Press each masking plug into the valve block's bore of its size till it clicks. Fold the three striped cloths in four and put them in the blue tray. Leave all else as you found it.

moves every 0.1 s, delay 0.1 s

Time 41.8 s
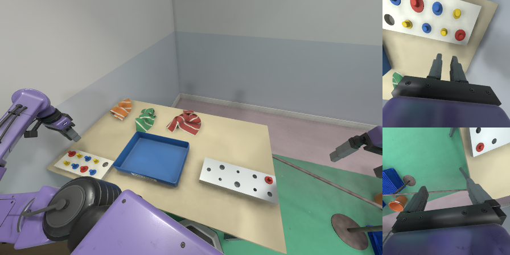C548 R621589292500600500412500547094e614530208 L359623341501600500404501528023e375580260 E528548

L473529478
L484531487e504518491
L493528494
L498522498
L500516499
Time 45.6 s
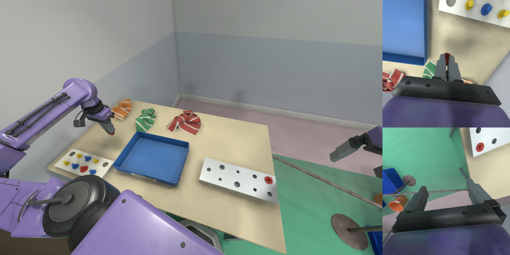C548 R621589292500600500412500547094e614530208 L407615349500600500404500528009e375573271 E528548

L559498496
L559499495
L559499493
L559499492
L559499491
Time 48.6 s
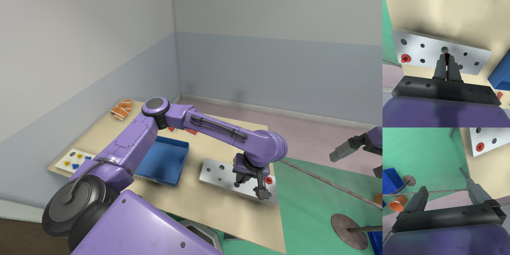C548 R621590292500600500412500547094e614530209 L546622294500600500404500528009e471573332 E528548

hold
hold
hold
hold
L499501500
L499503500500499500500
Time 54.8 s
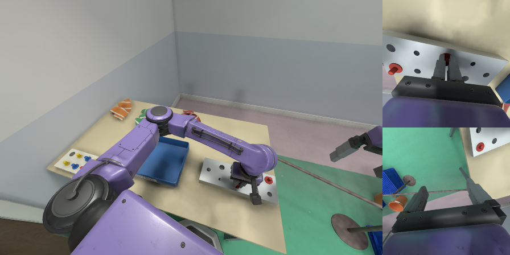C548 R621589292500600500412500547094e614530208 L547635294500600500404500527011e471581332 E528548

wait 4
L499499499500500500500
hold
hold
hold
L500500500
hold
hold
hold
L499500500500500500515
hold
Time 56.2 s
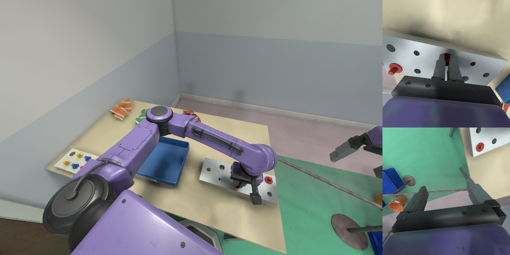C548 R621589292500600500412500547094e614530209 L547635294500600501404500527011e472581332 E528548

hold
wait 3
L500498500
L500490499499500500500
L500481500
L497471501e497484502
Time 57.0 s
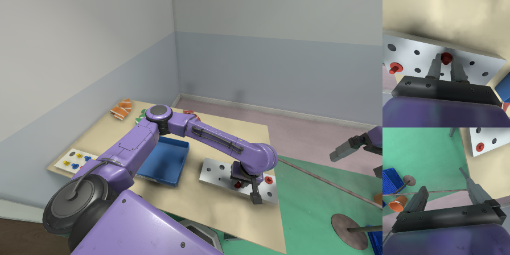C548 R621589292500600500412500547094e614530208 L547633294500600500404500527026e472580332 E528548

L490466505
L477465511499501501500
L465469519e462482510
L455479524e450489510
L450489528e443499508
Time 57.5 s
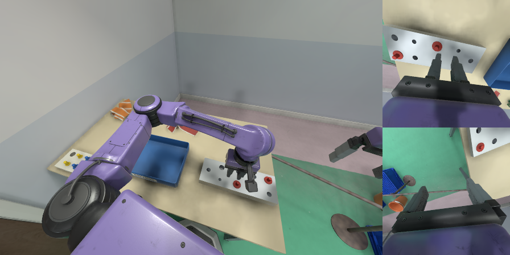C548 R621590292500600500412500547094e614530209 L538620299500600499404500528026e464572335 E528548

L448495530e440502504
L448498530e440502499
L449499531e438503495
R500500500 L449500531e440504490
L449500532e440506486
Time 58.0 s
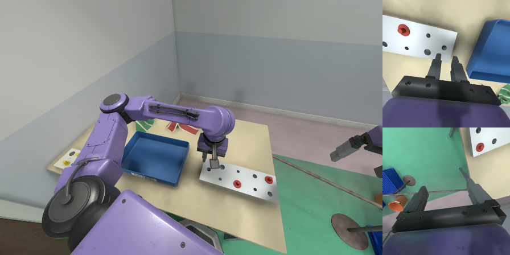C548 R621589292500600500412500547094e614530208 L515616312500600499404501528026e437571336 E528548

L448500532e442505481
L448500531e444503477
L448500531500500501497e447502474
L448500530500500501497e450501470
L447500529e452500467
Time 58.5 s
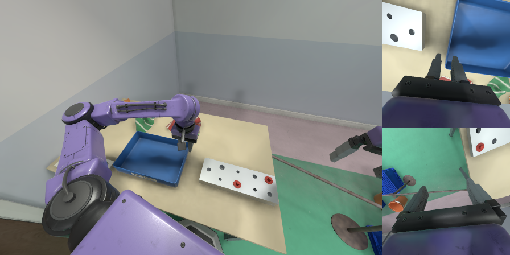C548 R621589292500600500412500547094e614530209 L492617327500600499404500528023e411574327 E528548

L446500528e457499465
L446501526
L445501524
L444500522
L443500519
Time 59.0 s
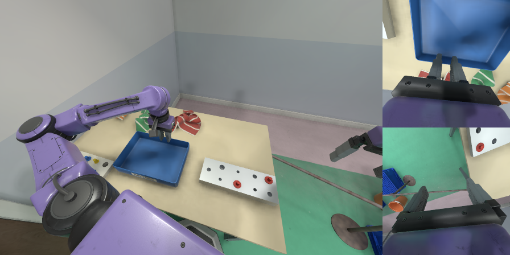C548 R621589292500600500412500547094e614530208 L468616339500600499404500528023e392573311 E528548

L442500515
L442501511
L441501508e480494455
L441501504e482494455
L441501501e486496457
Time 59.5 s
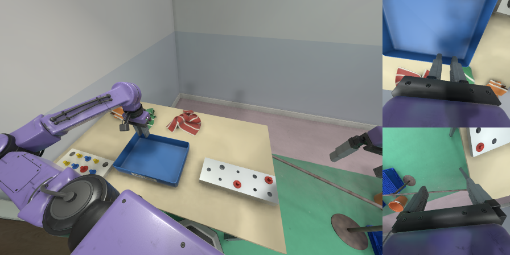C548 R621589292500600500412500547094e614530208 L441617345500600499404500528023e380572291 E528548

L441501499
L441502497
L441502494
L442502492
L442502489
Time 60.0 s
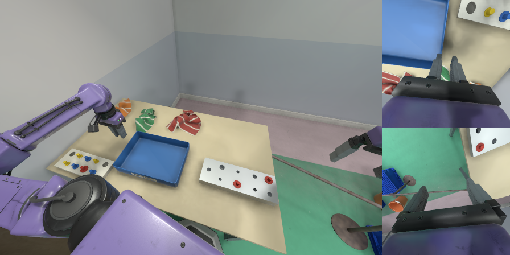C548 R621589292500600500412500547094e614530208 L414618343500600499404500528023e375572272 E528548

L443504487
L443506485
L446510482
L450518478e504516467
L456526475e506522469
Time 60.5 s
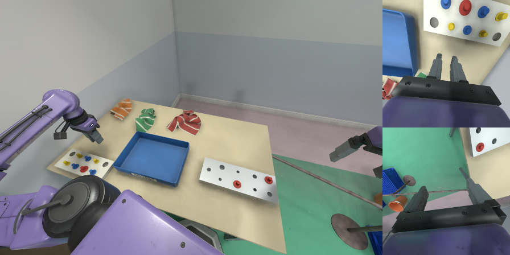C548 R621589292500600500412500547094e614530209 L389620337500600499404500528023e375575257 E528548

L464528476
L472526478500500500500
L480521483
L486515487
L492508493
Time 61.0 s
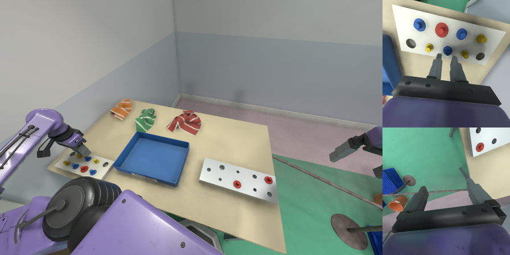C548 R621590292500600500412500547094e614530209 L374632327500600499404500528023e378583245 E528548

hold
hold
hold
L501506499501499500500
L502512499
L502515499
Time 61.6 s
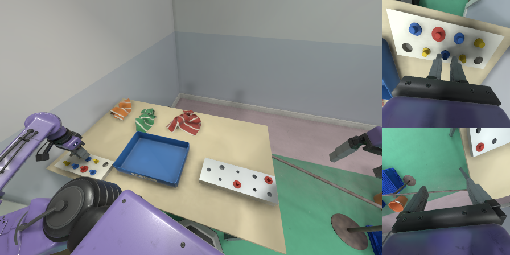C548 R621590292500600500412500547094e614530209 L373635326500600499404500528023e378585243 E528548

L501514500
L500510500
L500507500
L500503500
hold
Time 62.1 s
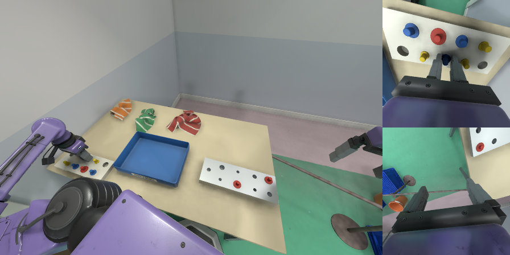C548 R621590292500600500412500547094e614530208 L373640326500600500404500527023e379587242 E528548

hold
L500500500500500500477
hold
hold
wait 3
L500493500e500501500
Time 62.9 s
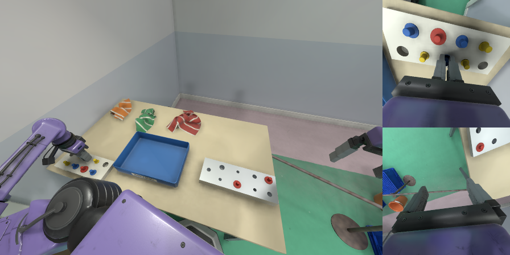C548 R621590292500600500412500547094e614530209 L373640326500600500404500527011e379588242 E528548

L501484500
L501473501
L504466503
L514463511
L527464520e492479521
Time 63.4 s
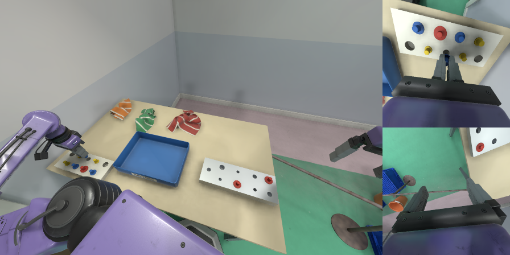C548 R621589292500600500412500547094e614530209 L374630326500600500404500527011e379584243 E528548

L537470527
L543476529
L549484526
L553489522
L555493517
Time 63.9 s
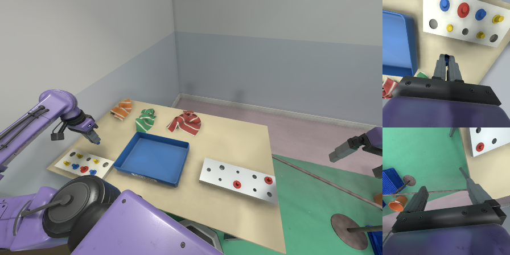C548 R621590292500600500412500547094e614530208 L392618338499600500404500527011e375575255 E528548

L556495514
L557497512
L558498510
L558498508
L558498505
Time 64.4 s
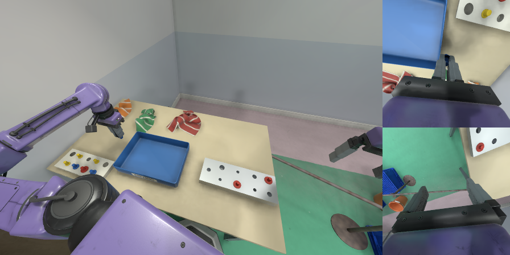C548 R621590292500600500412500547094e614530209 L418617344499600500404500527011e375570271 E528548

L558498503
L558498501
L558499498
L558499495
L558500491
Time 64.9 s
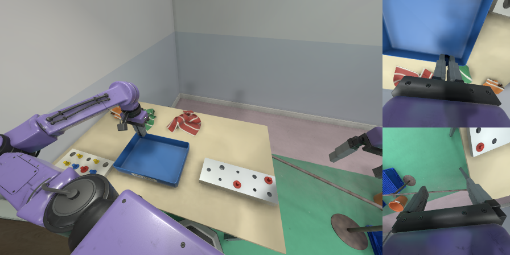C548 R621590292500600500412500547094e614530209 L445616344499600500404499527011e380570290 E528548

L558500488
L556500485
L556500483
L555500481
L555500479e538506539
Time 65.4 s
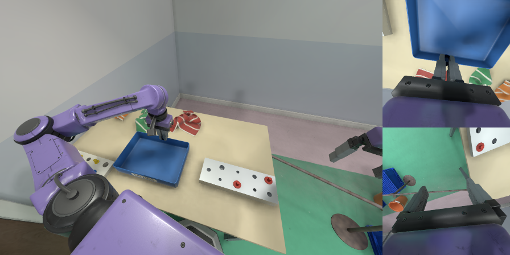C548 R621590292500600500412500547094e614530209 L471616338499600500404499527011e391573310 E528548

L554500478e543506537
L554500477e547505535
L553500476e547502531
L553501475e551500528
L552501474e553498524
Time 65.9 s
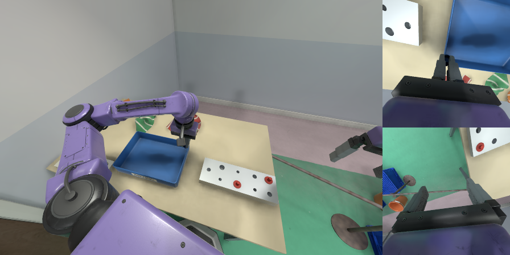C548 R621590292500600500412500547094e614530208 L495616328499600500404499527011e411575326 E528548

L552501473e555497521
L552501473e557497516
L552501473e558498512
L552502473e559497507
L552502473e558497503
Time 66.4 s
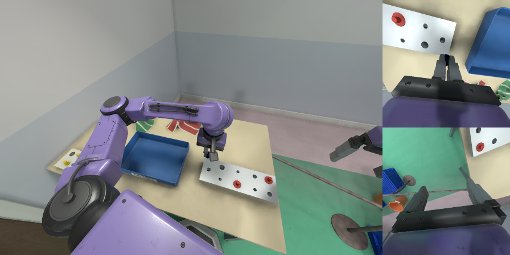C548 R621589292500600500412500547094e614530209 L519616316499600500404499527011e436573336 E528548

L552502473e557498499
L551502473e558499494
L551502473e556497490
L552502473e556500486
L552502474e555501482
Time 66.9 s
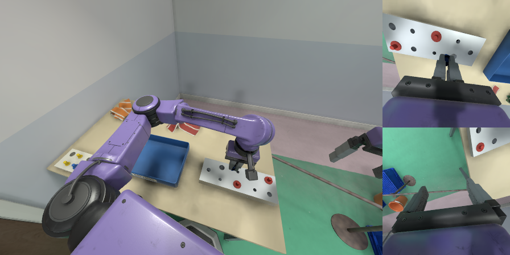C548 R621589292500600500412500547094e614530209 L543617303499600500404499527011e463572335 E528548

L553502474e554501478
L552505475e550500475
L552506476e548504472
L546509479e542508472
L539511483
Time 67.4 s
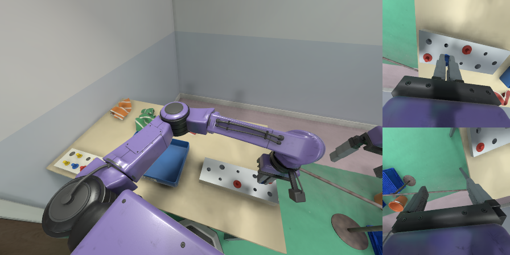C548 R621589292500600500412500547094e614530209 L566619291499600500404499527011e487572324 E528548

L529513488
L522510492
L512506496
hold
L501500501
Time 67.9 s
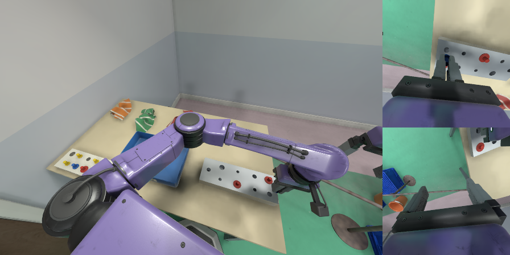C548 R621589292500600500412500547094e614530209 L577623286500600500404500527011e499574315 E528548

hold
hold
L500500500
L499502499
L498504499
L498506498
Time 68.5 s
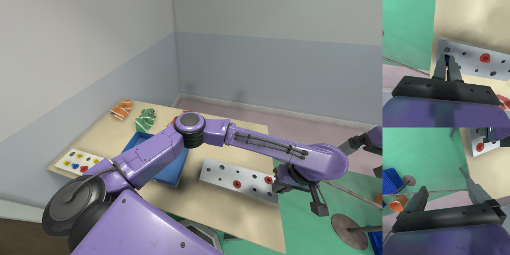C548 R621589292500600500412500547094e614530209 L577624286500600500404500527011e499574315 E528548

L498506498e500508500
L499506497500501500500e501508499
L499506498
L499506499
L499507500
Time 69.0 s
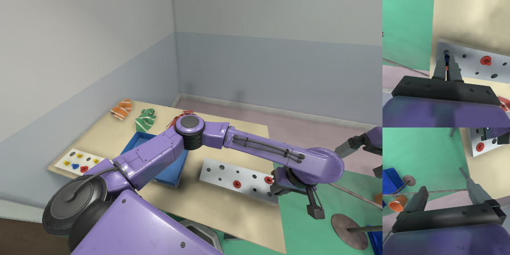C548 R621590292500600500412500547094e614530209 L577627285500600500404500528011e499577315 E528548

L500507500
L500507500
L500506500
L500506500
L500505500
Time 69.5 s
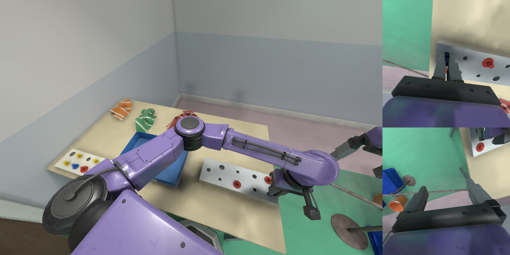C548 R621590292500600500412500547094e614530209 L577630285500600500404500528011e498579315 E528548

L500504500
L499504500
L499504500
L500504500
L500504500
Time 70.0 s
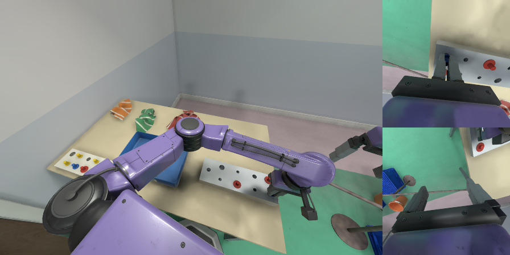C548 R621590292500600500412500547094e614530209 L577632285500600500404500528011e498580315 E528548

L500504500
L500504500
L500504500
L500504501
L500503501
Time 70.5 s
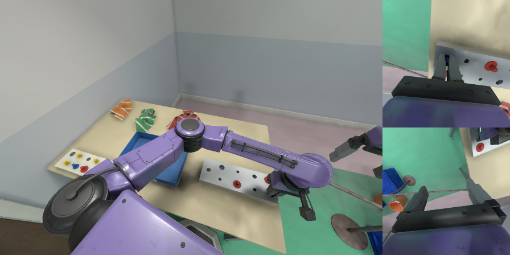C548 R621590292500600500412500547094e614530209 L577634285500600500404500528011e498580315 E528548

hold
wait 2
L500501501
L500503501e501505499
L500504501
L500504501
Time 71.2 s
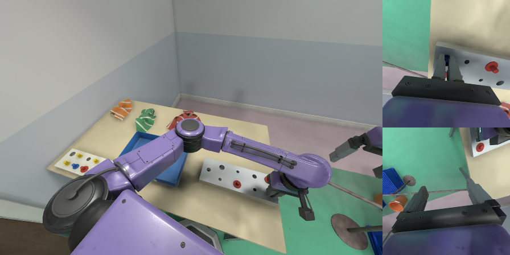C548 R621589292500600500412500547094e614530209 L577634285500600500404500528011e498581315 E528548

L500504500
L500504500
L500505501
L500506501
L500507501
L500509501
L500510501
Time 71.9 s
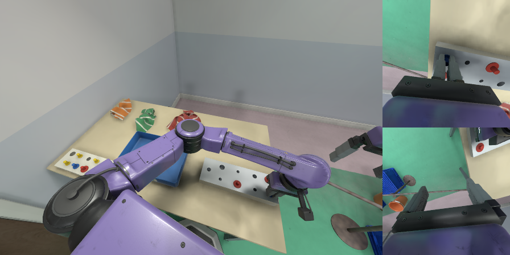C548 R621589292500600500412500547094e614530209 L577635285500600500404500528011e499582315 E528548

L500511501
L500511501
L500512501
L500514501
L500515501
L500516501
L500517501
L501501501
hold
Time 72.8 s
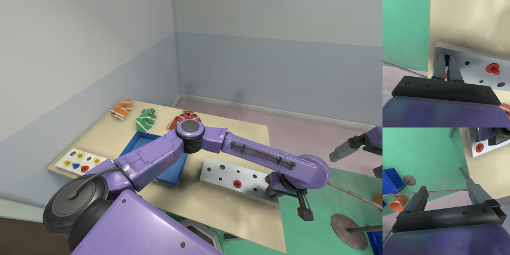C548 R621589292500600500412500547094e615530209 L577635285501600500404501528011e499582316 E528548

hold
hold
R500500500
hold
L500500501
hold
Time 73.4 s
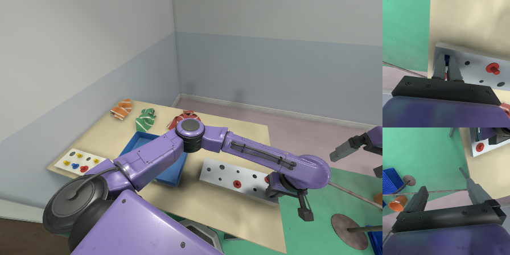C548 R621589292500600500412500547094e614530209 L577635285500600500404500528011e499581315 E528548

L500499501
L500498501
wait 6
L500500500
hold
hold
hold
L500500500500500500515
hold
hold
hold
hold
hold
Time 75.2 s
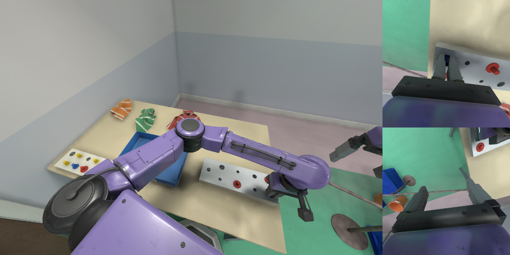C548 R621589292500600500412500547094e614530209 L577635285500600500404500528011e498581315 E528548

hold
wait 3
L499497500
L500490501
L499481501
L497471502e498485503
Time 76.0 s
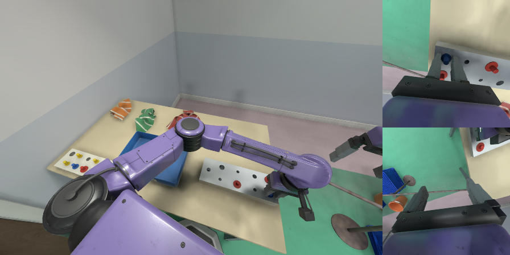C548 R621589292500600500412500547094e614530209 L577633285500600500404500528026e498580315 E528548

L490466505e493482508
L477465512e482480516
L464469519500499501500e469480525
L454479524e458487530
L450489526e455494529
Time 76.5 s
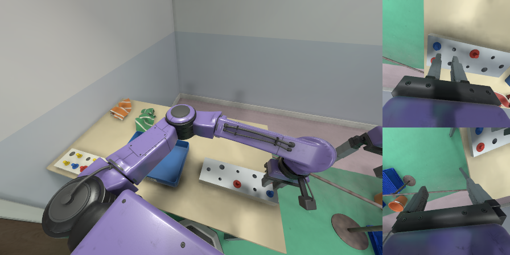C548 R621589292500600500412500547094e614530209 L568619290500600500404500528026e492571321 E528548

L448496527e451499527
L447499527e448501524
L447500528e444501521
L447499528e445500516
L447499528e444501512
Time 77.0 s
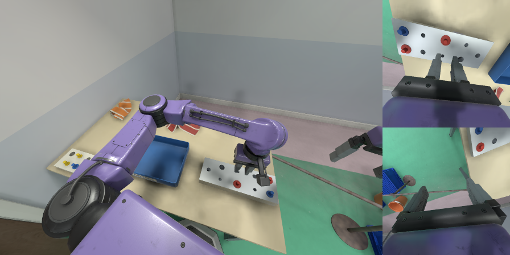C548 R621590292500600500412500547094e614530208 L544617302500600500404500528026e469571333 E528548

L447499528e443504508
L448499528e442504504
L447500528e442503499
L447500528e441504495
L447500528e441506491
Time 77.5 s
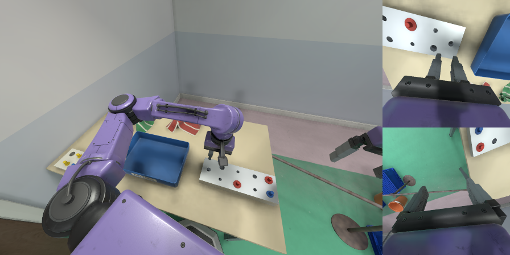C548 R621589292500600500412500547094e614529209 L521616315500600500404500527026e443572336 E528548

L447500527
L447501526
L446500526
L446500525500500501497e446503474
L445500525499500501497e449503471
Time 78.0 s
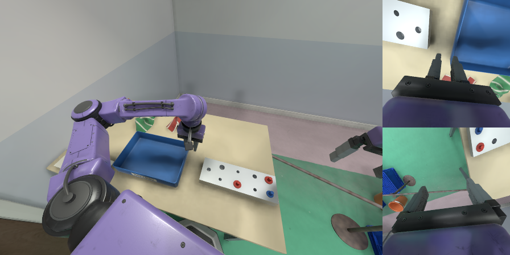C548 R621589292500600500412500547094e614530209 L497616327500600500404500527026e417573330 E528548

L445501524e453501468
L445500523e456498465
L445500521
L444500520
L443500519
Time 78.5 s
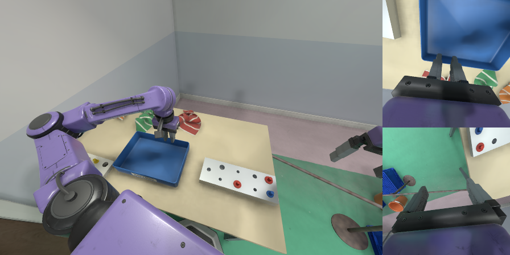C548 R621589292500600500412500547094e614530209 L473616337500600499404500528023e395573314 E528548

L443501517
L442501513501500500500
L442501507e477493453
L441501502
L442501497
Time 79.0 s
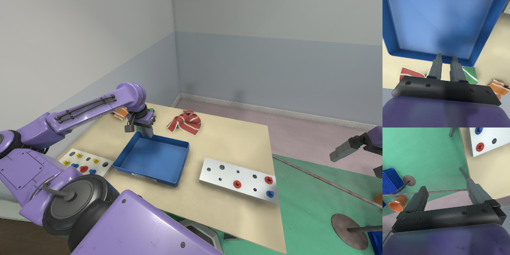C548 R621589292500600500412500547094e614530208 L446616343500600500404500528023e381572294 E528548

L442501494
L443502491
L443503488
L443503485
L444504483
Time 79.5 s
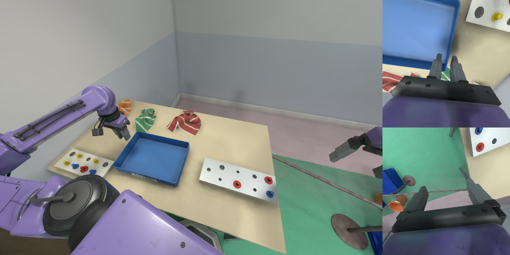C548 R621590292500600500412500547094e614530209 L420617340500600500404500528023e375571272 E528548

L445507481
L448512479
L452519477
L458525475
L465527476e509520468
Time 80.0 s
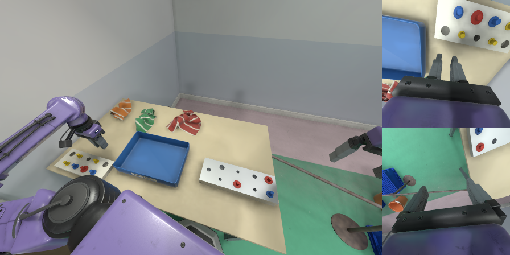C548 R621590292500600500412500547094e614530209 L396623331500600500404500528023e376575251 E528548

L473526479
L481521484
L487515488
hold
L497502498
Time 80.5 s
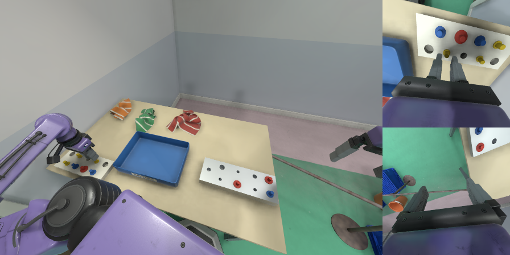C548 R621589292500600500412500547094e614530209 L386632323500600500404500528023e379583239 E528548

hold
L500500500
hold
L500502500
L500508500
L501514500
L501516500
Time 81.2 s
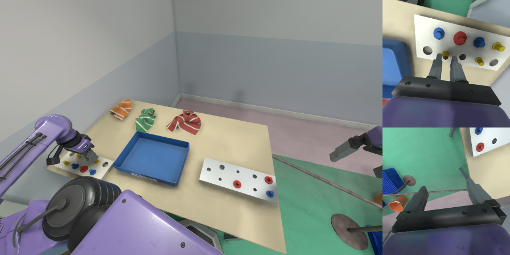C548 R621589292500600500412500547094e614530209 L385633322500600500404500528023e380583239 E528548

L500514499
L500510500e502509500
L500507499
L500503500
hold
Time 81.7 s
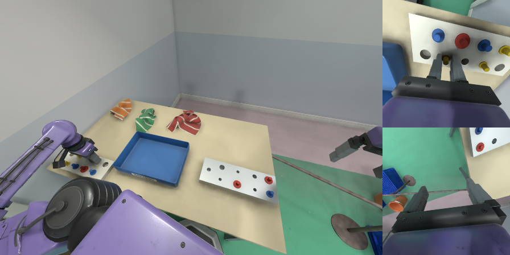C548 R621590292500600500412500547094e614530209 L386640322500600500404500528023e380587238 E528548

hold
L500500500499500500477
hold
hold
hold
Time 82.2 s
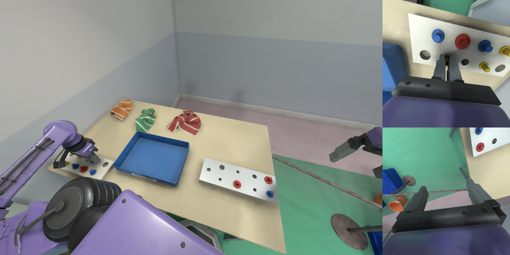C548 R621590292500600500412500547094e614530209 L385640322500600499404500528011e380587239 E528548

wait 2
L500493500
L500485500
L501473501
L504466502
L514463510
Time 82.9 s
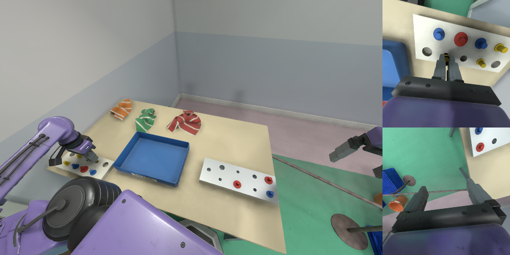C548 R621590292500600500412500547094e614530209 L386634322500600499404500528011e380584239 E528548

L526464519e490479524
L536470527
L542476529
L548484527
L551489524
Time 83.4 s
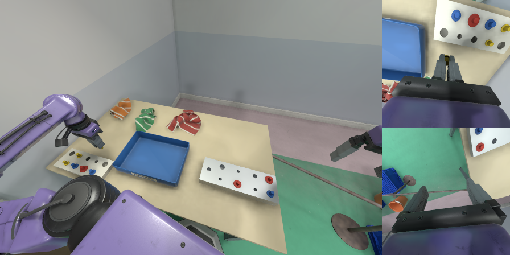C548 R621589292500600500412500547094e614530208 L399618332499600499404500528011e376573250 E528548

L553493520
L554495518
L555496515
L556497513
L557498511
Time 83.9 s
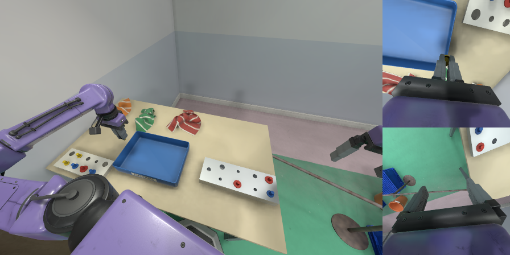C548 R621589292500600500412500547094e614530208 L424615341499600499404500527011e375569271 E528548

L557498508
L557498505
L557498501
L557499496
L556500491
